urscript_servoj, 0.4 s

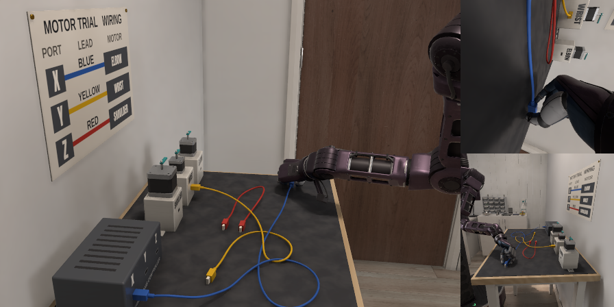R joints -32 8 61 97 -17 -43 -7, 25 -618 12, -57 -55 -62, 69 -72 0, 12, tips 13 22 104, 12 57 105, 5 36 62, -9 34 56, -18 33 50. Torso joints 725. Base. Camera 762 224 497, -50 -80 -34, -85 53 1
servoj([-0.5521, 0.1424, 1.0574, 1.6994, -0.2931, -0.7502, -0.1141])
rq_move(216)
set_thumb([0.013, 0.022, 0.104])
set_index([0.012, 0.057, 0.105])
set_middle([0.005, 0.036, 0.062])
set_ring([-0.009, 0.034, 0.056])
set_little([-0.018, 0.033, 0.050])
set_torso([0.725])
set_base([0.000, 0.000, 0.0000])

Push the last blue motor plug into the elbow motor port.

servoj([-0.5525, 0.1404, 1.0570, 1.7043, -0.2934, -0.7525, -0.1146])
rq_move(239)
set_thumb([0.013, 0.027, 0.104])
set_index([0.013, 0.052, 0.105])
set_ring([-0.008, 0.034, 0.056])
set_little([-0.018, 0.032, 0.049])
set_base([0.000, 0.000, -0.0004])
